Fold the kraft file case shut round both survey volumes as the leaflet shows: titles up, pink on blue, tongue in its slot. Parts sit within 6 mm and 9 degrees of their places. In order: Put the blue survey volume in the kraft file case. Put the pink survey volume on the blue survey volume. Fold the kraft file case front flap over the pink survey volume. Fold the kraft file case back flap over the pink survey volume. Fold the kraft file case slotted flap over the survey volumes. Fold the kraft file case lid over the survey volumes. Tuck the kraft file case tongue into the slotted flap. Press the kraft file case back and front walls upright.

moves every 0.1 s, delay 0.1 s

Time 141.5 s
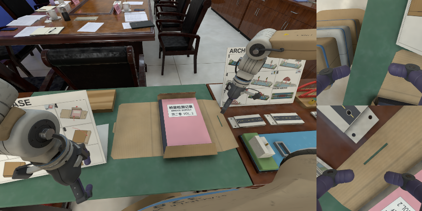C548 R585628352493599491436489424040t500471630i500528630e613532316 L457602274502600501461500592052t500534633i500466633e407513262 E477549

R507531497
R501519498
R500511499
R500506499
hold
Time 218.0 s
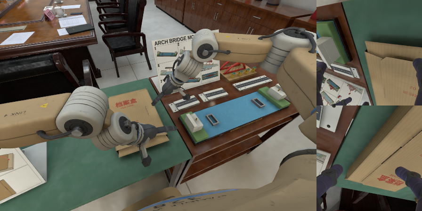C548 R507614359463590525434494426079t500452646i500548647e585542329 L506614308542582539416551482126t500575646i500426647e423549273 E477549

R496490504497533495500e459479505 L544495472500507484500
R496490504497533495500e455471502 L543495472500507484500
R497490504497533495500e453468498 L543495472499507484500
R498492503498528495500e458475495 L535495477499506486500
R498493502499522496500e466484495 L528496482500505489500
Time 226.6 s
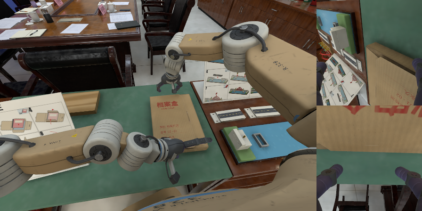C548 R518627389496594534401500488079t500452646i500548647e557540330 L533615298572563529436577492126t500574646i500426647e428569269 E477549

hold
hold
R500499498
hold
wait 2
R500482495t500488500i500513500 L496487494
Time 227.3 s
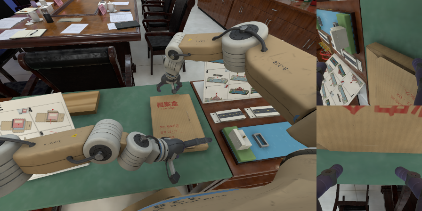C548 R518627389496594534401500488079t500452646i500547647e557540330 L533615298572563529436577492126t500574646i500426647e428569269 E477549

R502466491t500487500 L491476489
R509454484 L481469486
R517452477 L472470486
R528455470e540469496 L463473488
R536461466e545471492 L458478490
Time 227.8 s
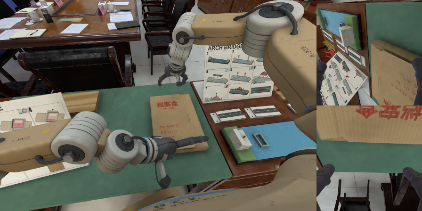C548 R523610382495594535401500488104t500439646i500560647e567530330 L524603293572563530436577492126t500574646i500426647e421563269 E477549

R540466464e546471487 L456481492
R539467465e542471483 L456482492
R532473469e533478484 L463485493
R525479476e524483486 L472488494
R515488486 L484493496
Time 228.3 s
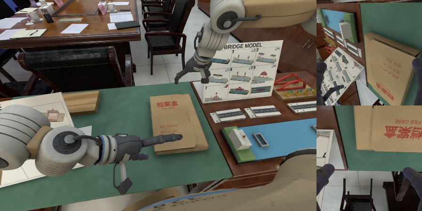C548 R541594367495593535401500488105t500439646i500560647e590516324 L504595290572563530436577492126t500574646i500426647e401556263 E477549

L494497498
hold
hold
hold
hold
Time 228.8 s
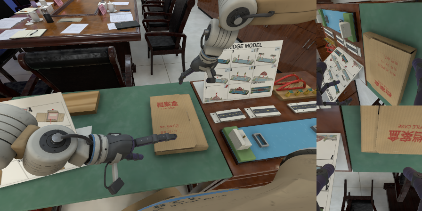C548 R543593365496594534401500488105t500439646i500560647e594513321 L502594290572563529436577492126t500574646i500426647e398554261 E477549

hold
hold
hold
hold
hold
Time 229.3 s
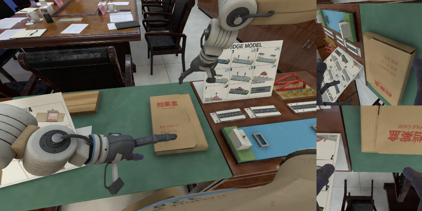C548 R543592365496594534401500488105t500439646i500560647e594513322 L502594290572563529436577492126t500574646i500426647e398554261 E477549

hold
hold
hold
hold
hold
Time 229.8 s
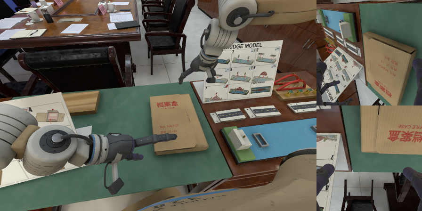C548 R543592365496594534401500488105t500439646i500560647e594513322 L502594290572563529436577492126t500574646i500426647e398554261 E477549

done
